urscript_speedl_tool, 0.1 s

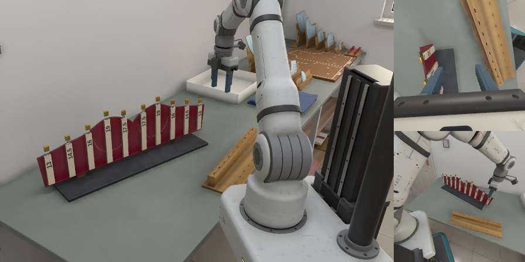R 110 508 1357, 0 100 0, 67 1 -74, 60. Base. Camera 768, 2 46 89, 100 -4 0

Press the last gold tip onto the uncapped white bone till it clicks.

halt
